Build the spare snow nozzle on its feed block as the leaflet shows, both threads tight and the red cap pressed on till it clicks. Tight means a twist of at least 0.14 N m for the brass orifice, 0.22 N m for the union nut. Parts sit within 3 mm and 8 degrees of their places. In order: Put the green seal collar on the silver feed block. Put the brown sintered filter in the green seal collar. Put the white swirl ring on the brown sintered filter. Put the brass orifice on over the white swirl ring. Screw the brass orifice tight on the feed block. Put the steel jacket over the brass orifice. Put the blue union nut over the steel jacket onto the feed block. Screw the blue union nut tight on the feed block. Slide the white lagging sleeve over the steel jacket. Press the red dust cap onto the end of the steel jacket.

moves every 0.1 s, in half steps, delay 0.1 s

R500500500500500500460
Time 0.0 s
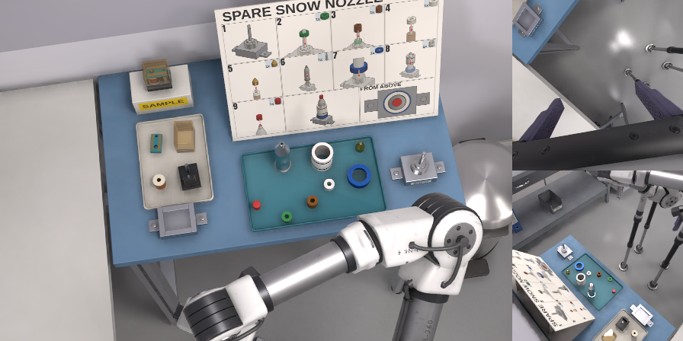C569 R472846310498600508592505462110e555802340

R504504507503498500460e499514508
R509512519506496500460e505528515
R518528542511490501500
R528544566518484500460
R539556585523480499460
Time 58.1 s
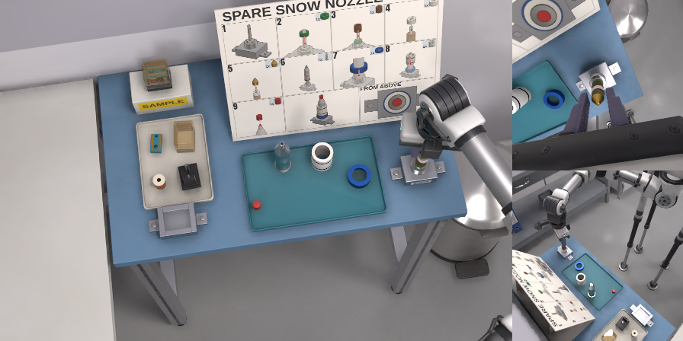C569 R563880399500600499600500509027e602829318

R500500500500390500500
R500500500500390500500
R500500500500388500500
R500500500500388500500
R498500501501388502500
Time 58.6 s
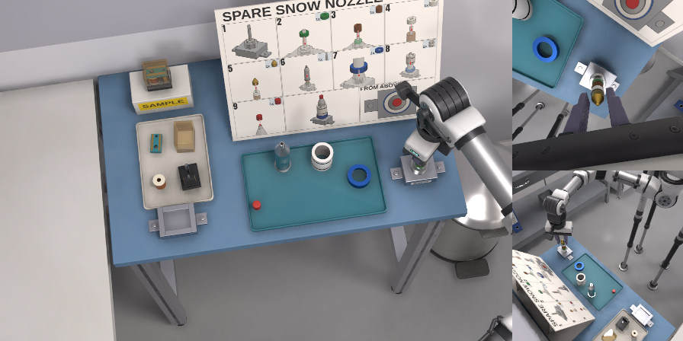C569 R563880399500600499546501589027e602832319

R500500500501390502500
R500502500500390500500
R500500500500388500500
R500500500500388500500
R500500500500390500500
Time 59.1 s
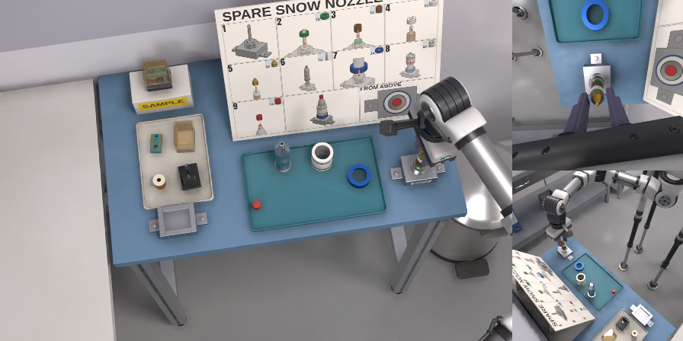C569 R563880399499600499450500587027e602835319

R500500500500390500500
R500500500500388500500
R502500499500392500500
R500500500500408500500
R500500500500430500500
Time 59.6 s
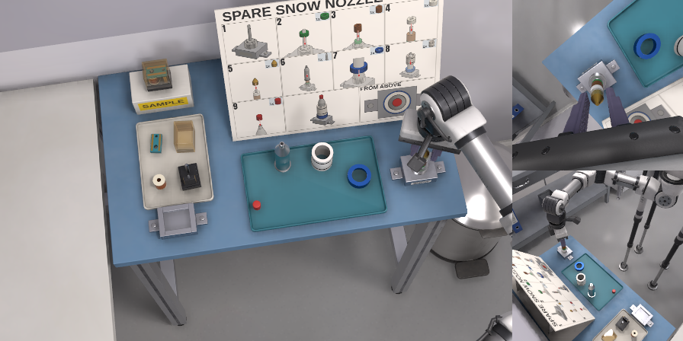C569 R563880399499600499400499507027e602837320

R500500500500462500500
R500500500500486500500
hold
R500500500500500500483
hold
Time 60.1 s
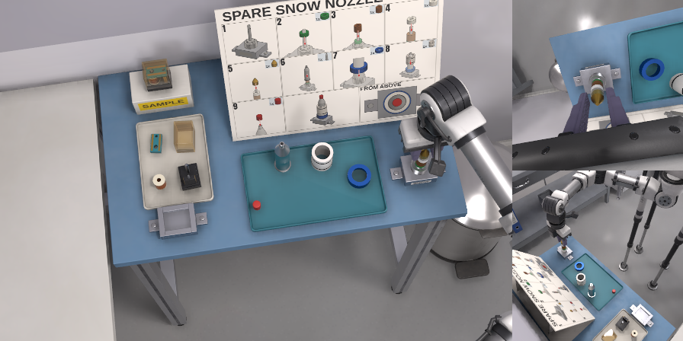C569 R563880399499600498402499483027e602837320

hold
hold
hold
hold
R500500500500504500500
R500500500500524500500
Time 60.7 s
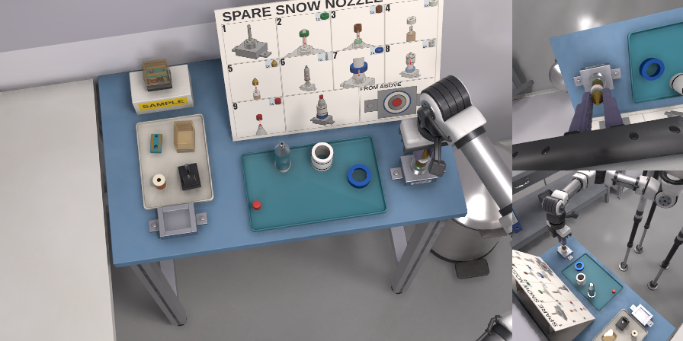C569 R563880399499600498401499484017e602837320

R500500500500550500500e502506499
R500500500500580500500
R500500500500600500500
R500500500500608500500
R500500500500610500500
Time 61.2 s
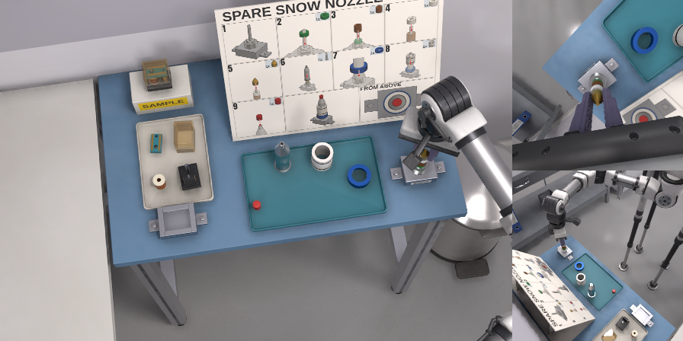C569 R563880399499600499420500561017e602837320

R500500500499612498500
R500500500499612498500
R498500501500612500500
R498500501500612500500
R498500501500612500500
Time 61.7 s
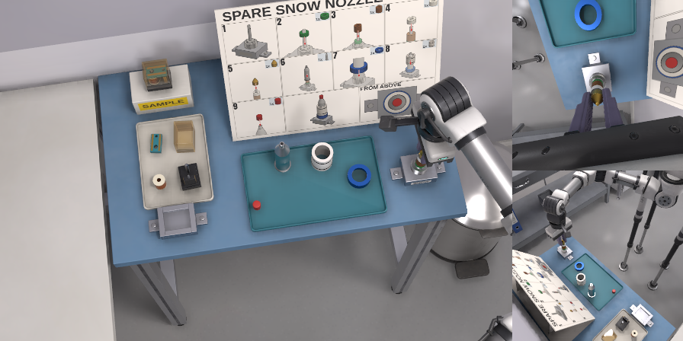C569 R563880399500600499499501600017e602834319

R500500500500610500500
R500500500500610500500
R498500501500612500500
R498500501500612500500
R498500501500610500500
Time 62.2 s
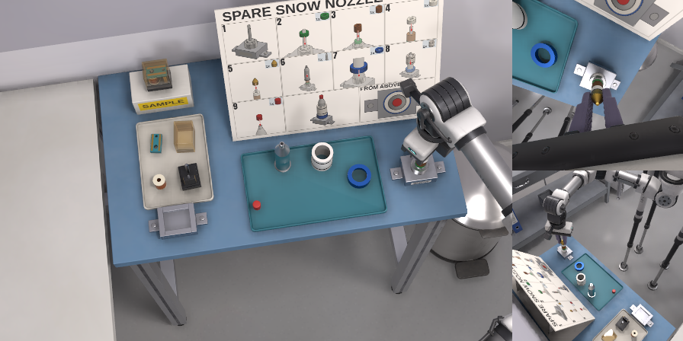C569 R563880399500600500584500555017e602830318

R498500501500610500500
R498500501500612500500
R498500501500612500500
R498500501500612500500
R498500501498612501500
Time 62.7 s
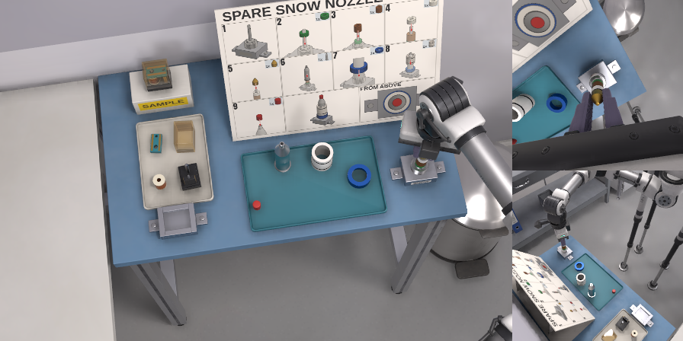C569 R563880399500600500587500450017e601826318

R498500501498610501500
R498500501500610500500e496486498
R498500501500612500500
R498500501500612500500
R498500501500610500500
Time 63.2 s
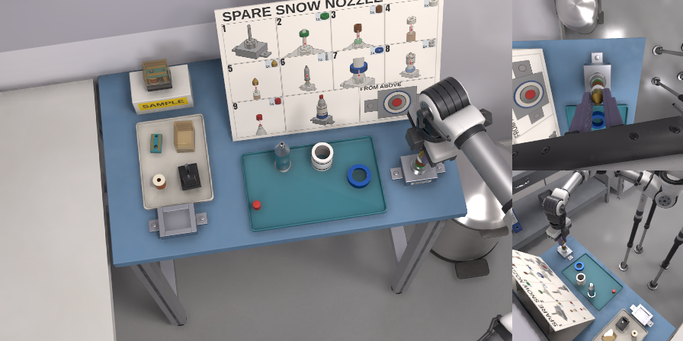C569 R563880399500600499505499400017e600821317

R498500501500610500500
R498500501500608500500
R498500501500592500500
R498500501500570500515
R498500501498538501510
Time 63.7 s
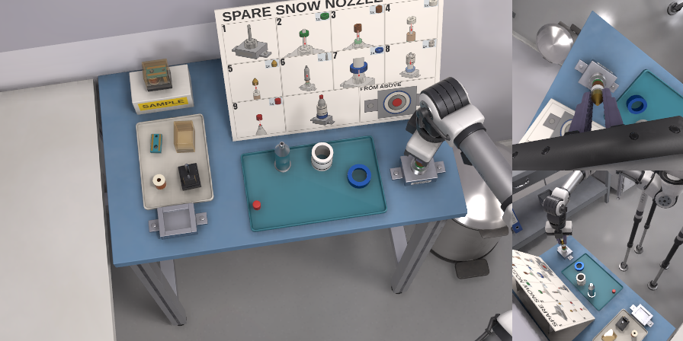C569 R563880399500600499432499427017e598816316

hold
R498498501500502500500
hold
R502500499
hold
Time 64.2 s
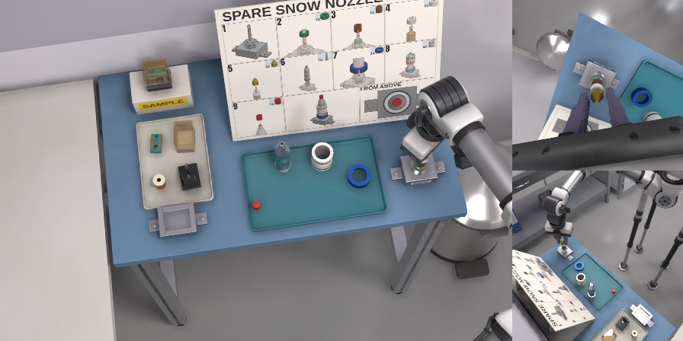C569 R563880399500600499430499429027e598815317

hold
hold
R500500500500474500500
R500500500500448500500
R500500500500420500500
R500500500500400500500e510526502
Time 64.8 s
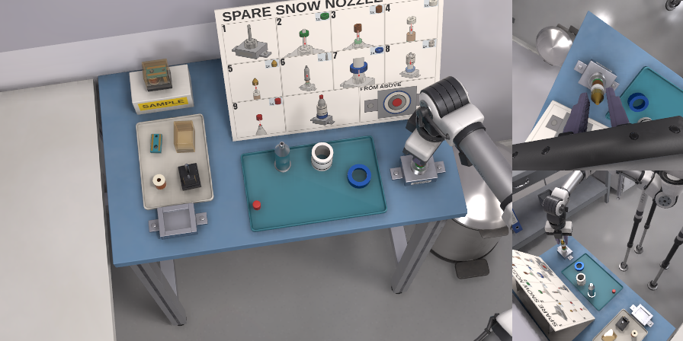C569 R563880399500600499450499414027e599817317

R501500502500390500500
R500502500500390500500
R500500500500390500500
R500500500500388500500
R500500500502388499500
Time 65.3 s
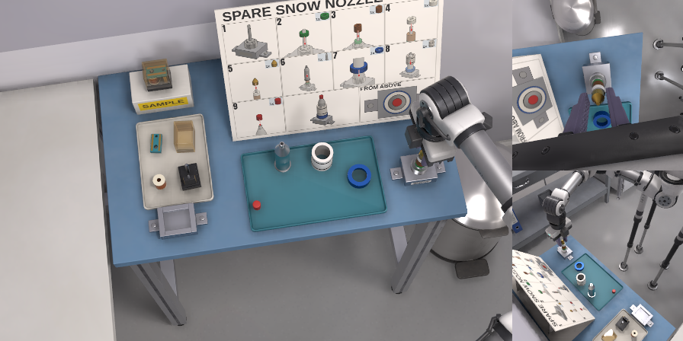C569 R563880399500600499553499415027e600823318

R499502498500388500500
R500500500500390500500
R500500500501390502500
R500500500501388502500
R500500500500388500500
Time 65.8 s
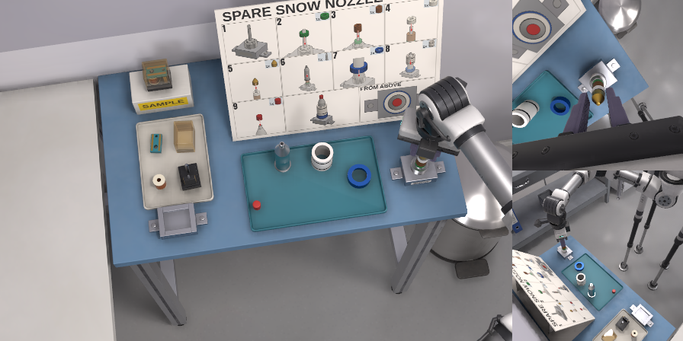C569 R563880399500600499599500489027e602828318

R500500500500388500500
R500502500500390500500
R501500502500390500500
R500500500500388500500e503522503
R500500500500388500500
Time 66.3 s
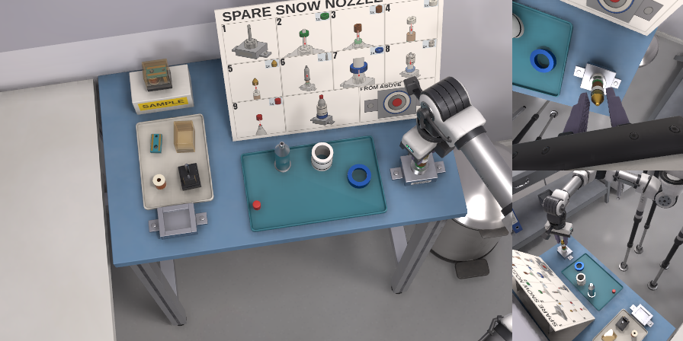C569 R563880399500600499563501578027e602832319

R500500500501388502500
R500500500501390502500
R500500500500390500500
R500500500502388499500
R500500500500388500500
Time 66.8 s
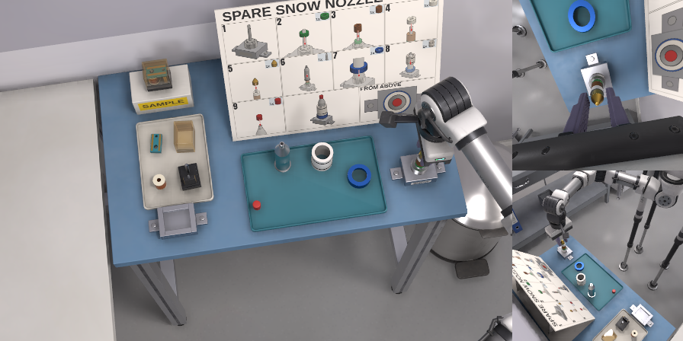C569 R563880399499600499468501595027e602835319

R502502499500390500500
R500502500500390500500
R500500500500388500500
R500498500500392500500
R500500500500408500500
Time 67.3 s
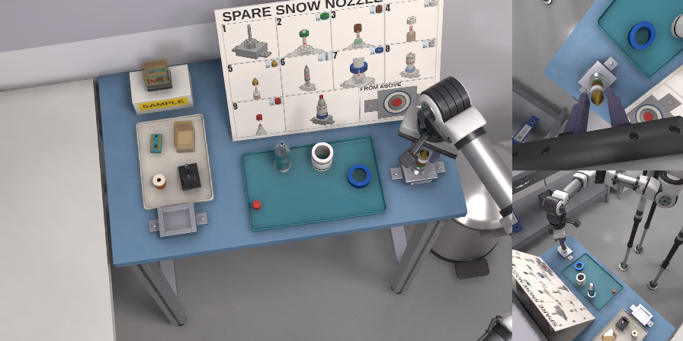C569 R563880399499600499403500524027e602837320

R500500500500430500500
R500500500500462500500
R500500500500486500500
hold
R500500500500500500473
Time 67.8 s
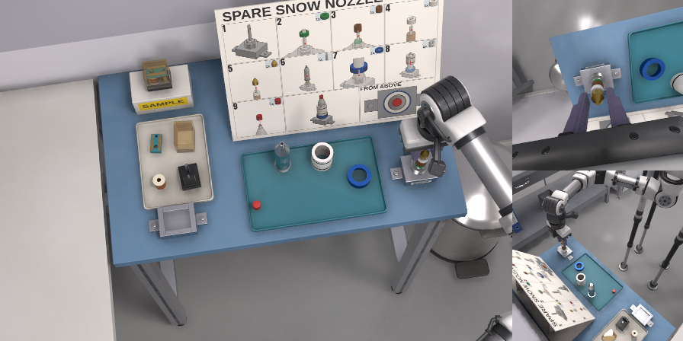C569 R563880399500600499402499482027e602838320

hold
hold
hold
hold
hold
R500500500500524500500
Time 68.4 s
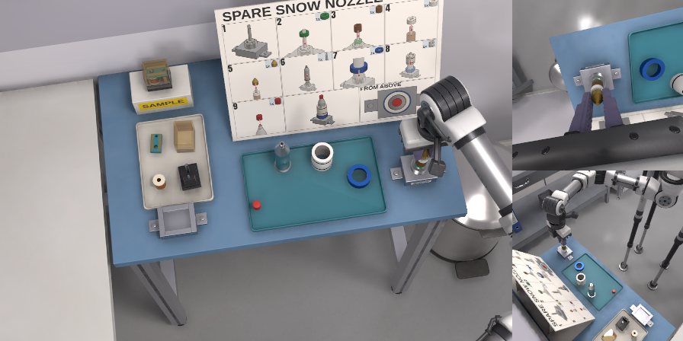C569 R563880399500600499402499482017e602838320

R500500500500552500500
R500500500500580500500
R500500500500598500500
R500500500500606500500e500498500
R500500500500608500500
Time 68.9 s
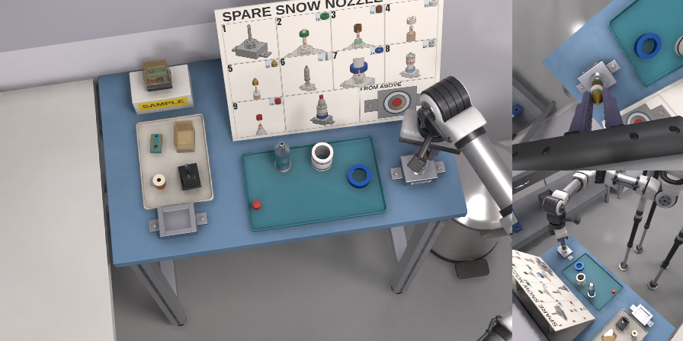C569 R563880399499600499410500543017e602837320

R500500500500610500500
R500500500500610500500
R500500500500610500500
R498500501498610501500
R498500501498610501500
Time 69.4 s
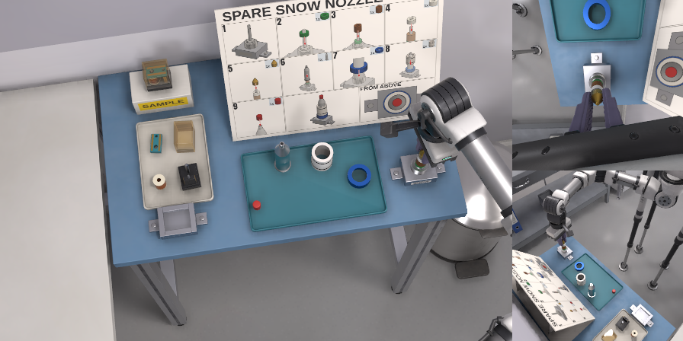C569 R563880399499600500486500599017e603834319

R498500501500610500500
R498500501499608498500
R498500501500608500500
R498500501500610500500
R498500501500610500500
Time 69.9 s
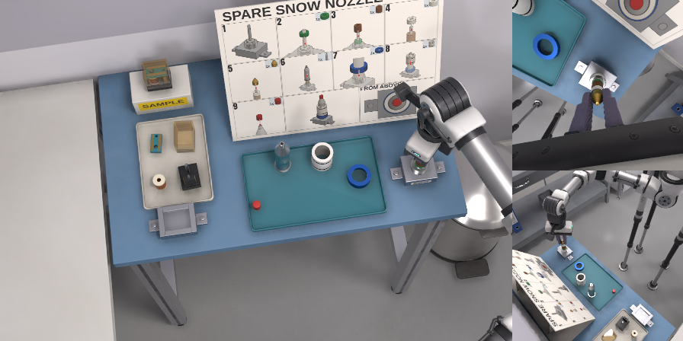C569 R563880399500600500581501559017e602831318

R498500501500610500500
R498500501500610500500
R500500503500608500500
R500500503500604500500e497490500
R500500503500586500500
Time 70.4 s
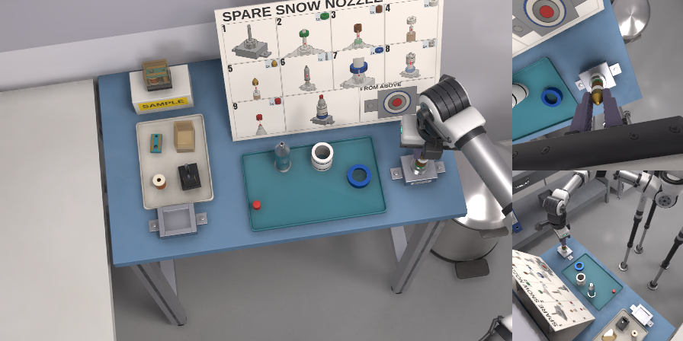C569 R563881399500600499597500475017e602827318

R500500503500564500500
R500500503500550500500
R500500503500548500500
R500500503500548500500
R500500503500548500500
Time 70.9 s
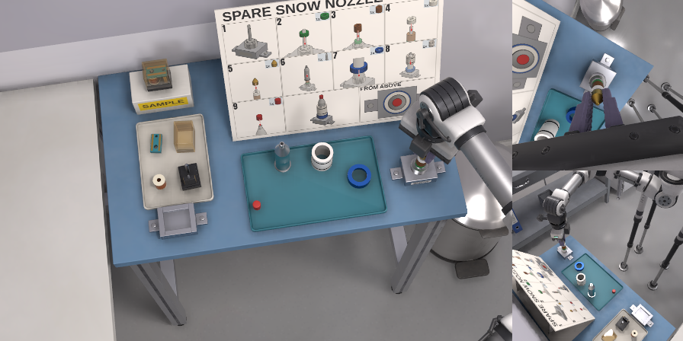C569 R563881399500600499569500428017e601825318

R500500503500548500500
R500500503500548500500
R501500502500548500500
R500500500500548500500
R500500500500488500500
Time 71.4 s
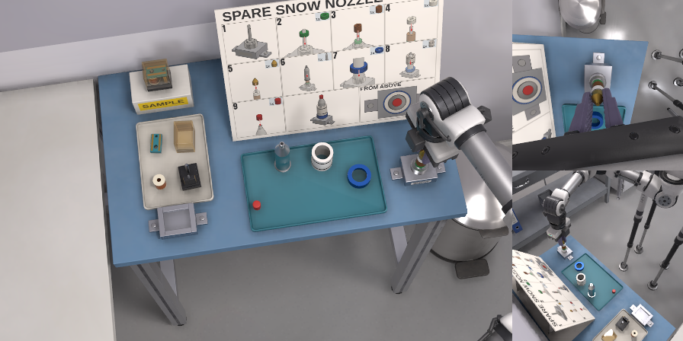C569 R563881399500600499529499404017e600822317

hold
hold
hold
hold
R500500500500514500500
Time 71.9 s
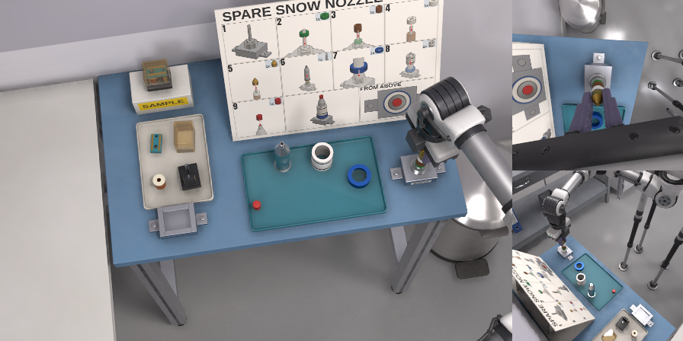C569 R563881399500600499542499409017e601823317

R500500500500532500500
R500500500500552500500
R500500500500562500500
R500500500500556500500
R500500500500542500500
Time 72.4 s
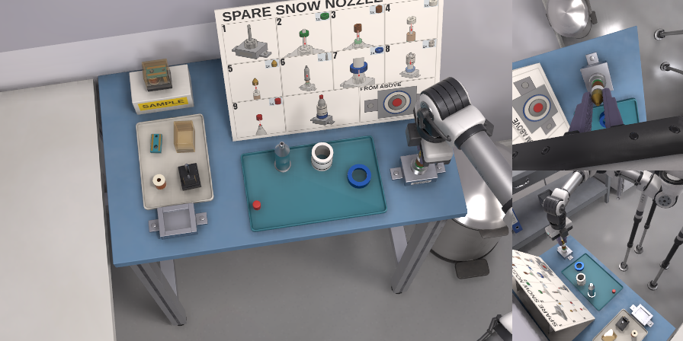C569 R563881399500600499498499400017e600821317

R500500500500524500500
hold
hold
R500500500500502500515
hold
hold
